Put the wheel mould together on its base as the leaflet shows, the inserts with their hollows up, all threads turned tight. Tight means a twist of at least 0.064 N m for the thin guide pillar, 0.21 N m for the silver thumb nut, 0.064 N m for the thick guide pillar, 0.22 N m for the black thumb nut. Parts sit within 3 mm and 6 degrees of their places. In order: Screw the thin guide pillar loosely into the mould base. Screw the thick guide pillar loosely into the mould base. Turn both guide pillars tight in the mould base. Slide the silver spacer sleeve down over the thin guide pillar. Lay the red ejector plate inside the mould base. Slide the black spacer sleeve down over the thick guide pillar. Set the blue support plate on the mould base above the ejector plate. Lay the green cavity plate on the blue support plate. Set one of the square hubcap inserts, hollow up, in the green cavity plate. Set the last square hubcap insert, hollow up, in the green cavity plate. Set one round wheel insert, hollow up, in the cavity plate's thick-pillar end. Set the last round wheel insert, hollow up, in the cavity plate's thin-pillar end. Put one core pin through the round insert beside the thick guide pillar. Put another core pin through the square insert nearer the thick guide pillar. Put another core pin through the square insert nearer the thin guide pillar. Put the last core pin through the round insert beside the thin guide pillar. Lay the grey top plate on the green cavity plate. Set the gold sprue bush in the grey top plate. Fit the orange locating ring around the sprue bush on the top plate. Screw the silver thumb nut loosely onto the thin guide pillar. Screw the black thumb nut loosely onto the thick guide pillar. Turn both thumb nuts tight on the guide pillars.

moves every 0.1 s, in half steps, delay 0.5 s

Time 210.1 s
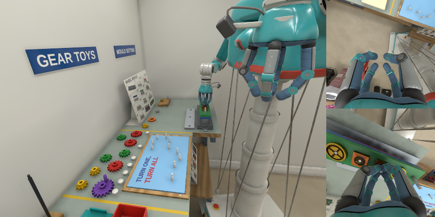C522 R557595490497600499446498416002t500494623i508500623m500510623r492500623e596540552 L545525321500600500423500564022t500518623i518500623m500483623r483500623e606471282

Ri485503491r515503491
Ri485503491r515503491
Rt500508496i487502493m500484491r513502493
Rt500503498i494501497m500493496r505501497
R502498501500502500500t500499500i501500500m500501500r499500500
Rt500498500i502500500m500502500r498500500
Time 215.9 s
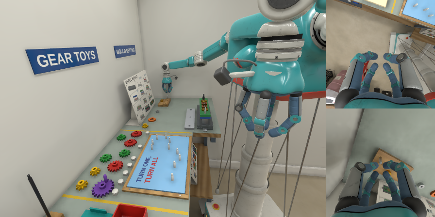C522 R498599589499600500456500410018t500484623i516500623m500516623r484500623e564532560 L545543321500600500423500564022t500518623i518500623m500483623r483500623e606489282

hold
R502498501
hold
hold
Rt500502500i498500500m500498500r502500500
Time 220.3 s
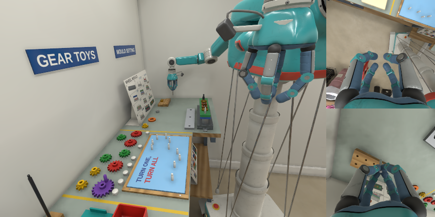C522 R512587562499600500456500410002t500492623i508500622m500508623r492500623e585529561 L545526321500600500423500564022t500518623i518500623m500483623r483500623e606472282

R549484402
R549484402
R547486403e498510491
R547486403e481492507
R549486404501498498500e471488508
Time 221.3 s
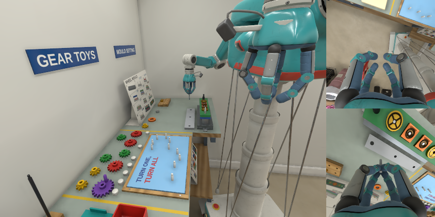C522 R538580509499600501457500410002t500492623i508500622m500508623r492500623e593537556 L545526321500600500423500564022t500518623i518500623m500483623r483500623e606472282

R534494431499500498500e437498472
R523504457e456496481
R514510479e477496491
R507512491
R501510498
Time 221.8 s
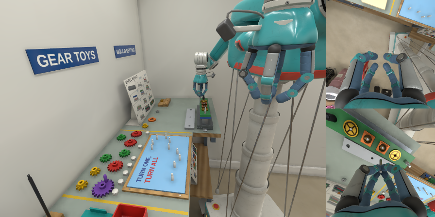C522 R551577484499600500457500409002t500492623i508500622m500508623r492500623e577537550 L545526321500600500423500564022t500518623i518500623m500483623r483500623e606472282

R500508500
R502506501
R502502501
hold
hold
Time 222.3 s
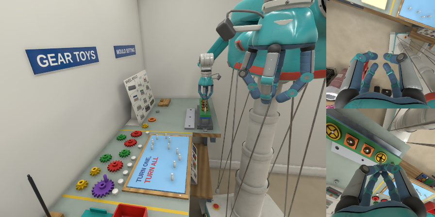C522 R554580477500600500457500410002t500492623i508500622m500508623r492500623e571537547 L545526321500600500423500564022t500518623i518500623m500483623r483500623e606472282

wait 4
R500504500499500504500
R500512500498500506500
R500516500498500506500
R500516500
R502518501
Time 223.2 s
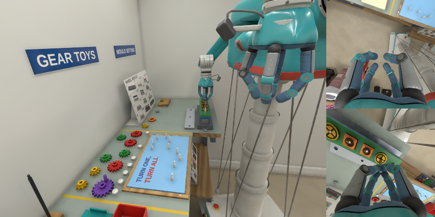C522 R554581477500600500457500409002t500492623i508500622m500508623r492500623e572537547 L545526321500600500423500564022t500518623i518500623m500483623r483500623e606472282

R502518501
R502520499
R501522498
R500524500
R500522500
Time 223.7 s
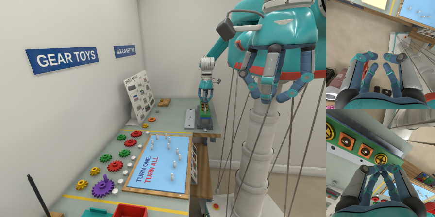C522 R554586477497600499457498410002t500492623i508500622m500508623r492500623e574538548 L545526321500600500423500564022t500518623i518500623m500483623r483500623e606472282

R502518501
R500516500
hold
hold
R502498501
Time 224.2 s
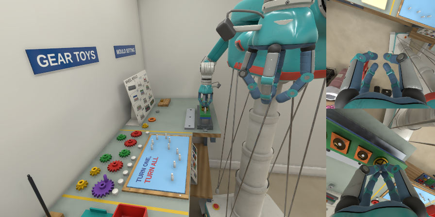C522 R554592477497600499457498410002t500492623i508500622m500508623r492500623e576539547 L545526321500600500423500564022t500518623i518500623m500483623r483500623e606472282

hold
hold
Rt500508495i488499493m500488493r512499493
R500498500500502500500t500503499i496500498m500496498r504500498
Rt500499500i501500500m500501500r499500500
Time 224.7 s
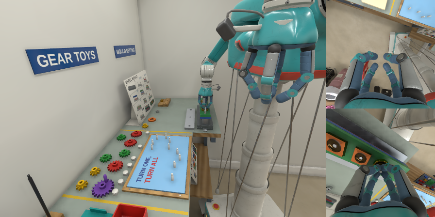C522 R554595477497600499458498409002t500492623i508500622m500508623r492500623e576540547 L545526321500600500423500564022t500518623i518500623m500483623r483500623e606472282

R500494500500500500500t500498500i502500500m500502500r498500500
R502476501500498500500t500497500i503500500m500503500r497500500
R500452500500496500500t500496500i504500500m500504500r496500500
R500424500501486498500t500488500i512500500m500511500r489500500
R499408502501474496500t500481500i519500500m500519500r481500500
R489408509501462496500t500476500i525500500m500525500r475500500
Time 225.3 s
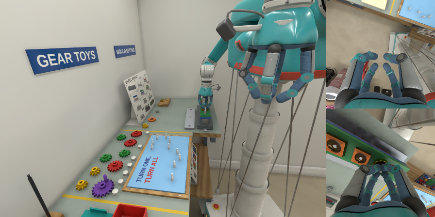C522 R554595477497600499457498410005t500491623i510500623m500510623r490500623e577540547 L545526321500600500423500564022t500518623i518500623m500483623r483500623e606472282

R483418516501454496500t500474500i528500500m500528500r472500500e432430520
R482446518503444497500t500475500i527500500m500527500r473500500e440426522
R485472516502436499500
R485488515500432500500
R483492516498430499500
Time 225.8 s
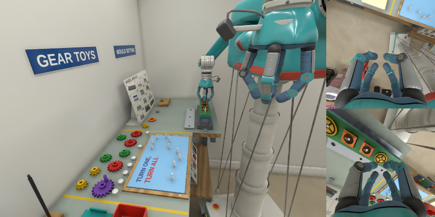C522 R554580477498600499467498406028t500479623i520500623m500520623r480500623e570536548 L545526321500600500423500564022t500518623i518500623m500483623r483500623e606472282

R480494519498430499500
R479496521500432500500t500499500
R477496521500432500500
R477498521500430500500
R477500522500430500500
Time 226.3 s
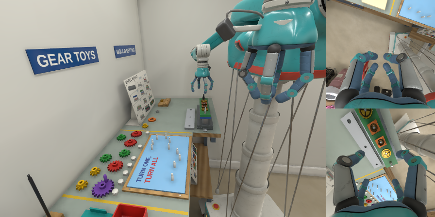C522 R549567481500600500520500402093t500447623i553500623m500553624r447500623e558520553 L545526321500600500423500564022t500518623i518500623m500483623r483500623e606472282

R479502521500432500500
R480506519500430500500
R482508518499430502500
R484512518500430500500
R485520516500430500500
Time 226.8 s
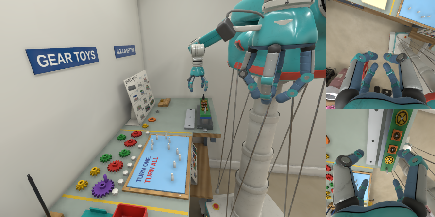C522 R543567487500600500579500439095t500445623i554500623m500554623r446500623e556507559 L545526321500600500423500564022t500518623i518500623m500483623r483500623e606472282

R483548516498438499500
R485576515498448499500
R491594510500456500500
R497600503499460502500
R502598499499464502500
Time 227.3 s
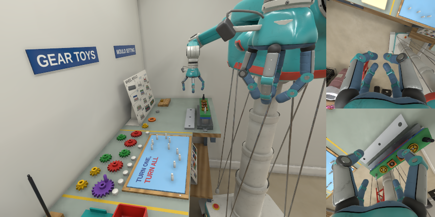C522 R537570492500600500600500500095t500445623i554500623m500554623r446500623e556501561 L545526321500600500423500564022t500518623i518500623m500483623r483500623e606472282

R502588499499468502500
R502568501500476500500
R502546501500484500500
R502522501500492500500
hold
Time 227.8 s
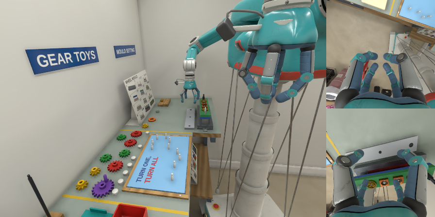C522 R534593495500600500590500543096t500445623i554500623m500554623r446500623e557512557 L545526321500600500423500564022t500518623i518500623m500483623r483500623e606472282

hold
R500496500499500502500
hold
hold
R498514499
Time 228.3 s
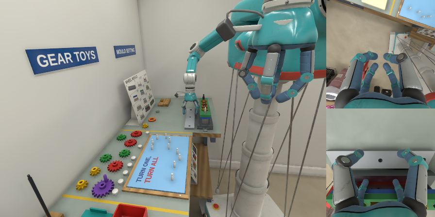C522 R535607495500600500582500557096t500445623i554500623m500554623r446500623e557517554 L545526321500600500423500564022t500518623i518500623m500483623r483500623e606472282

R496530499
R496536499
R498536499
R500534500
R502528501
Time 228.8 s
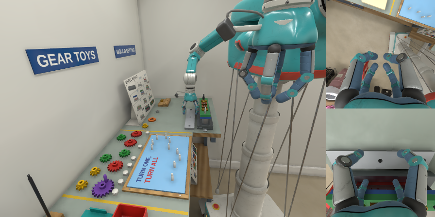C522 R534607495500600500582501558096t500445623i554500623m500554623r446500623e557518553 L545526321500600500423500564022t500518623i518500623m500483623r483500623e606472282

R502514501
Rr499500500
R504500499
hold
hold
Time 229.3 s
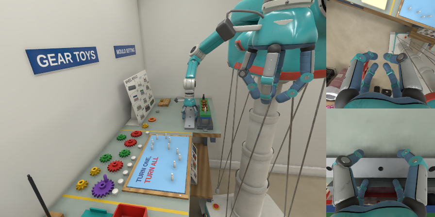C522 R533617495500600499582501557096t500445623i554500623m500555623r446500623e557523550 L545526321500600500423500564022t500518623i518500623m500483623r483500623e606472282

R504498499499502502500t500505500i495500500m500496500r504500500
hold
Ri495500500m500496500r504500500
Rt500502500i495500500m500496500r499500500
Rt500502500i495500500m500496500
Rt500502500i499500500m500501500
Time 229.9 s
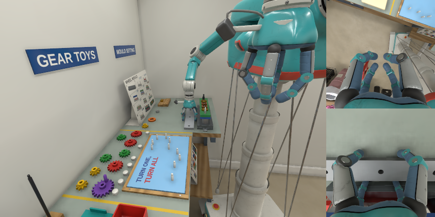C522 R533618495500600499582501557095t500445623i554500623m500554623r447500623e557523549 L545526321500600500423500564022t500518623i518500623m500483623r483500623e606472282

Rt500503500
Rt500503500
Rt500503500i492500500m500493500r507500500
Rt500515498i475500496m500475496r525500496
Rt500526494i461500489m500460489r540500490
R501494498t500530492i457500485m500457486r542500487
R500472500
R500446500e499476518
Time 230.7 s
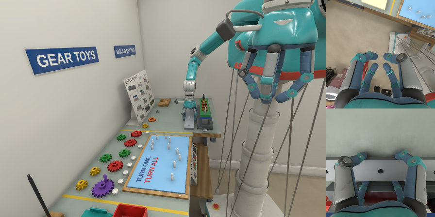C522 R533618495499600499582501557084t500452623i548500623m500550624r449500624e557523550 L545526321500600500423500564022t500518623i518500623m500483623r483500623e606472282

R500416500e497460526
R500392500e496448530
R500380500e492438529
R508388500 L502498501
R543416502501498498500
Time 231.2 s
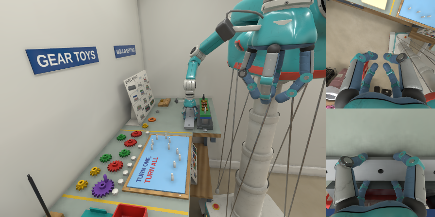C522 R533615495499600499582501557078t500455623i545500623m500546623r453500623e557523550 L545526321500600500423500564022t500518623i518500623m500483623r483500623e606472282

R580444504
R596458507
R586462506
R563476504
R539494501
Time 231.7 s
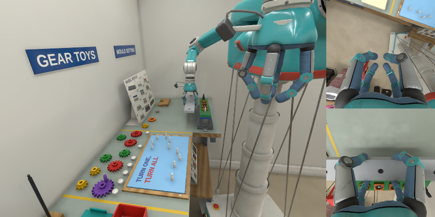C522 R535589495499600499582502557078t500455623i545500623m500546623r453500623e556509558 L545526321500600500423500564022t500518623i518500623m500483623r483500623e606472282

R519504499
R506508500
R500506500
R501504498
hold
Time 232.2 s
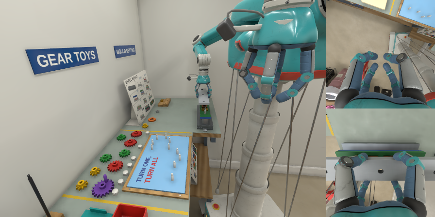C522 R556581496499600500582501557078t500455623i545500623m500546623r453500623e564505565 L545526321500600500423500564022t500518623i518500623m500483623r483500623e606472282

hold
hold
hold
hold
R501504498500502500500
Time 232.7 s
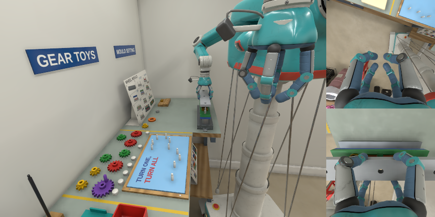C522 R557584496500600500582500557078t500455623i545500623m500546623r453500623e564507564 L545526321500600500423500564022t500518623i518500623m500483623r483500623e606472282

R501512496
R503514497
R502512499
R502520499
R501526498m501459486
R502522501m501459486
R502514501m501459486
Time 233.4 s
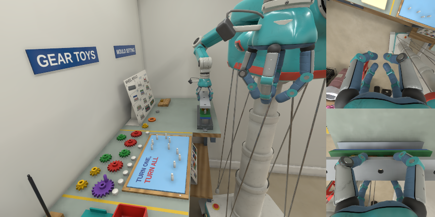C522 R557587496500600500582500557078t500455623i545500623m500546623r453500623e564509563 L545526321500600500423500564022t500518623i518500623m500483623r483500623e606472282

R500506500t500528493m501459486
Rm501459486
Rm501459486
Rm502459486
Rm502459486
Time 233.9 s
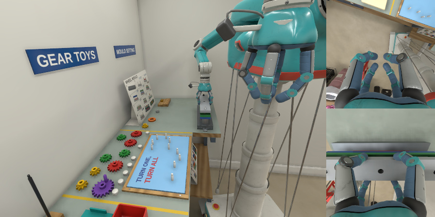C522 R557593495500600499582500557078t500455623i545500623m500546623r453500623e565512562 L545526321500600500423500564022t500518623i518500623m500483623r483500623e606472282

Rm502459486
Rm502459486
Rm502459486
R500498500t500521496i467500491m501468492r532500493
R500498500500502500500t500507499i488500499m501488499r511500499
Rt500499500i501500500m500501500r499500500
Rt500498500i502500500m500502500r498500500
R500496500t500497500i502500500m500503500r498500500
R500484500501500498500t500496500i503500500m500503500r497500500
R500470500t500491500i509500500m500508500r492500500
R502468501t500493500m500508500r492500500
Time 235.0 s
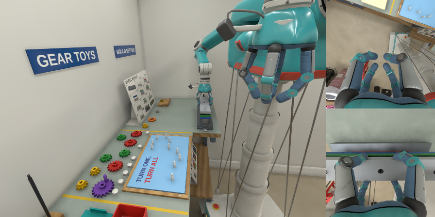C522 R557594495500600499583501556081t500454623i547500623m500548623r452500623e565513562 L545526321500600500423500564022t500518623i518500623m500483623r483500623e606472282

R502472501t500496500i505500500m500503500r497500500
R502482501
hold
Rr501500500
hold
R498498501500502500500t500507500i496500500m500497500r504500500
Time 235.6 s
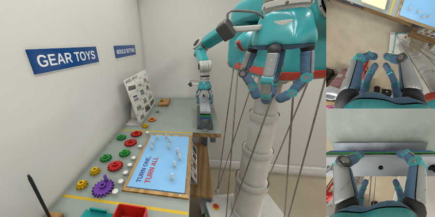C522 R557589495500600500583500556099t500444623i555500623m500557623r443500623e564509563 L545526321500600500423500564022t500518623i518500623m500483623r483500623e606472282

R485494516500514500500t500512500i488500500m500489500r511500500
R471490535500528500500i488500500m500489500r512500500
R455486554500544500500t500507500i488500500m500489500r512500500
R443484567500556500500i488500500m500488500r512500500
R435480575502562501500t500503500i488500500m500488500r512500500
R432480578502562501500t500507500i488500500m500488500r512500500
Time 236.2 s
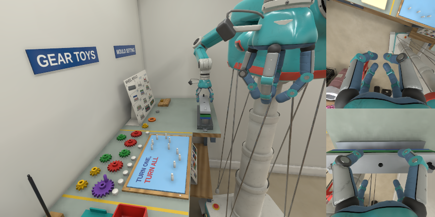C522 R557587496501600500584500555093t500448623i554500623m500555623r446500623e565508564 L545526321500600500423500564022t500518623i518500623m500483623r483500623e606472282

R432480578499564502500t500512500i488500500m500487500r512500500
R432480578499564502500t500512500i495500500m500494500r506500500
R434480577502564501500t500511500i495500500m500494500r506500500
R434480577502564501500t500506498i488500496m500488496r512500496
R432480578500564500500t500503500i498500500m500497500r502500500
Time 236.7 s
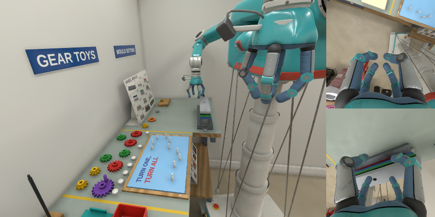C522 R542584512500600500599500511065t500458623i535500623m500537624r464500623e570495570 L545526321500600500423500564022t500518623i518500623m500483623r483500623e606472282

R432480578500564500500t500505499i493500498m500493498r507500498
R434480577502562501500t500512496i487500494m500486494r514500494
R434480577502562501500t500500501i503500501m500503501r497500501
R432480576500564500500
R432480578500564500500
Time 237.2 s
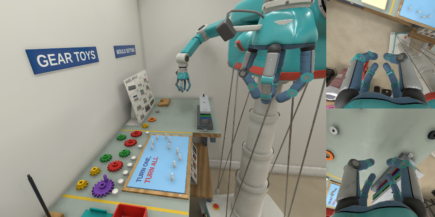C522 R525579531500600500591500458038t500473623i524500623m500525623r476500623e572488572 L545526321500600500423500564022t500518623i518500623m500483623r483500623e606472282

R434482579502564501500
R432480578502564501500t500499500
R435480573502560501500
R441482568502556501500
R455486554502544501500
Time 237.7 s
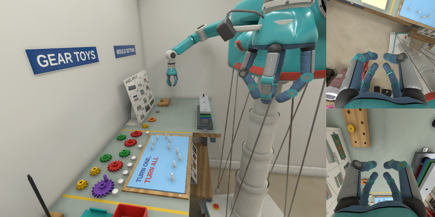C522 R505574555500600499545499411032t500476623i522500622m500522623r478500622e568489570 L545526321500600500423500564022t500518623i518500623m500483623r483500623e606472282

R470488539502530501500
R486492521502514501500
hold
hold
hold
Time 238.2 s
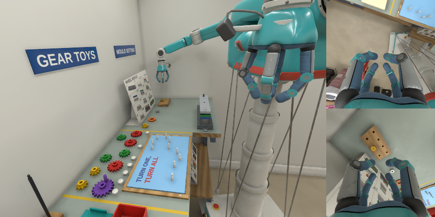C522 R489570572500600499495499400036t500475623i525500623m500525623r475500623e557494563 L545526321500600500423500564022t500518623i518500623m500483623r483500623e606472282

R502506501e500512500 L500504500e500508500
R502518501e502532499 L500518500e500522500
R502532501e502550499 L502532501e500534500
R502542501e503560497 L502542501e500542500
R502546501e502560494 L502546501e500544500
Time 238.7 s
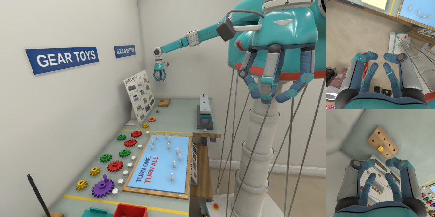C522 R484568577500600500482500402036t500475623i525500623m500525623r475500623e552496559 L545526321500600500423500564022t500518623i518500623m500483623r483500623e606472282

R500540500e499550496 L502540501e500538500
R500538500e501548498 L502538501e500538500
R501536498e502550499 L502536501e500540500
R502536499e501548498 L502538501e500540500
R502532501e501540498 L502532499e500534500
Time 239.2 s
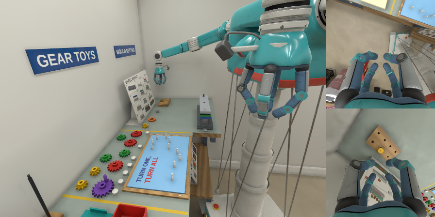C522 R485577577500600500482500402036t500475623i525500623m500525623r475500623e553506559 L545535321500600500423500564022t500518623i518500623m500483623r483500623e606479282

R500528500e500538500 L502528499e500532500
R500530500e500542500 L500530500e500534500
R502536501e500546500 L500534500e498538499
R502536501e501546498 L500536500e500538500
R500534500e501544498 L502534501e500534500
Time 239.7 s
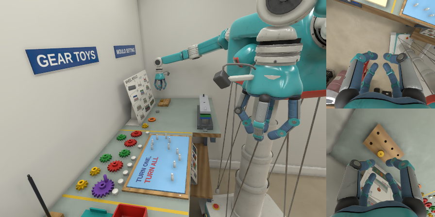C522 R485589577500600500482500402036t500475623i525500623m500525623r475500623e553521558 L545547321500600500423500564022t500518623i518500623m500483623r483500623e606491282

R501532498e502546501 L502532501e500534500
R502524499e503546503 L502524501e502532501
R502510501e504530501 L502510501
hold
hold
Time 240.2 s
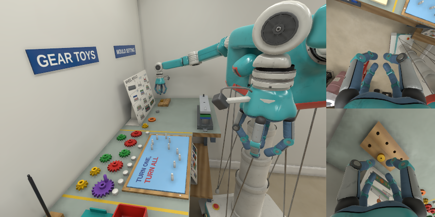C522 R484599578500600500482500402036t500475623i525500623m500525623r475500623e553533558 L545556321500600500423500564022t500518623i518500623m500483623r483500623e606501282

hold
hold
R502516499
R504532499499500502500
R504538499
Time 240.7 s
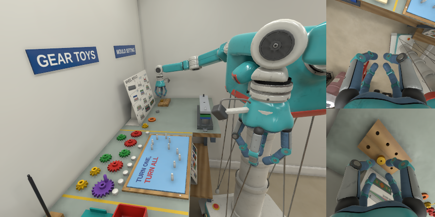C522 R485602577500600500482500402036t500475623i525500623m500525623r475500623e554539558 L545560321500600500423500564022t500518623i518500623m500483623r483500623e606505282

R502536499
R501532498
R502526501
R500514500
hold
hold
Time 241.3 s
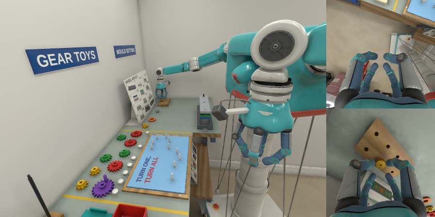C522 R485608577499600500482499402036t500475623i525500623m500525623r475500623e554542557 L545560321500600500423500564022t500518623i518500623m500483623r483500623e606505282

hold
R502500501500502500500t500505500i496500500m500495500r505500500
hold
R500500500t500505500i496500500m500495500r505500500
Rt500505500i496500500m500495500r505500500
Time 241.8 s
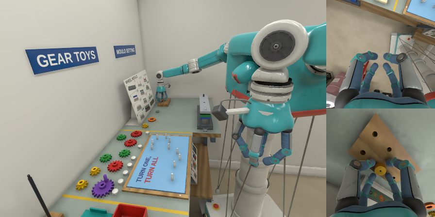C522 R485613577499600500482500402036t500475623i525500623m500525623r475500623e552544554 L545560321500600500423500564022t500518623i518500623m500483623r483500623e606505282

R500500500t500505500i496500500m500495500r505500500
Rt500505500i496500501m500494500r505500500
Rt500500499i496500500m500499499r501500499
Rt500505498i495500498m500493497r507500497
Rt500512494i486500493m500484492r516500492
Rt500514493i484500491m500481490r519500490
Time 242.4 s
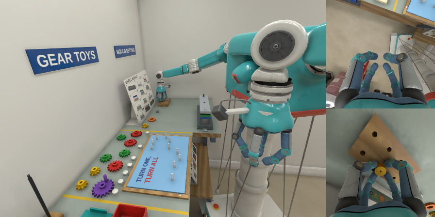C522 R485614577499600500481500402024t500482623i520500623m500519624r481500623e552544554 L545560321500600500423500564022t500518623i518500623m500483623r483500623e606505282

Rm500481490
Rr517500491
hold
hold
R500494500 L502494501
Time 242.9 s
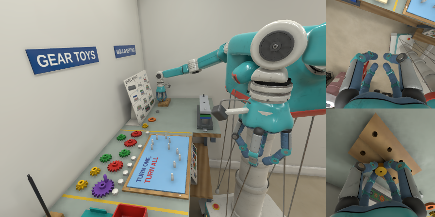C522 R485614577499600500481500402020t500483623i518500623m500517623r484500623e552544554 L545560321500600500423500564022t500518623i518500623m500483623r483500623e606505282

R500484500e501492498 L502484501e500488500
R502468501e501480496 L501470498e500474500
R502454499e503468497 L502458499e500462500
R502446499e502462499 L502450501e500456500
R502446501t500514493i483500491m500480489r519500490e502460501 L502446501e500456500
R500454500t500515492i481500489m500478488r520500488e501462498 L502454501e500460500
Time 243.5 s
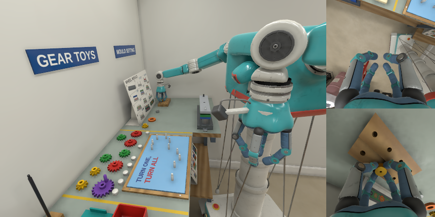C522 R485613577499600500481500402020t500484623i517500622m500517623r484500623e552543554 L545559322500600500423500564022t500518623i518500623m500483623r483500623e606504282

R502458501t500516492i480500489m500477487r522500488e499464498 L502460501e500464500
R502458501t500516491i479500488r523500487e499464496 L500460500e500462500
R502458501500498500500t500517490m500476485r523500486e499464496 L500458500e500462500
R501456498e501464498 L502456501e500462500
R502458501t500517491e501464498 L502458501e500462500
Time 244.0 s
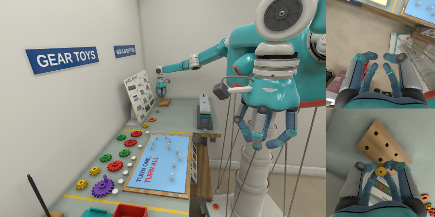C522 R485602577499600500481499402020t500484623i517500622m500517623r484500623e553536554 L545548321500600500423500564022t500518623i518500623m500483623r483500623e606495282

R502458501e499464498 L502460499e500462500
R502458501e499464496 L502460499e500462500
R500458500e499462496 L502460501e500460500
R500468500e496466493 L502468501e498466499
R500482500e496480493 L502480501e498478499
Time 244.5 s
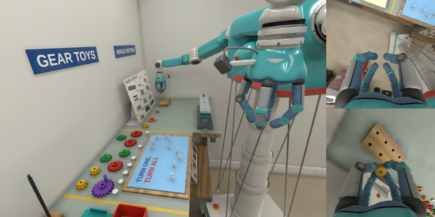C522 R485590577499600500482500402019t500484623i517500622m500517623r484500623e553524553 L545536322500600500423500564022t500518623i518500623m500483623r483500623e606482282

Re498494493
L500498500
R502494501
hold
hold
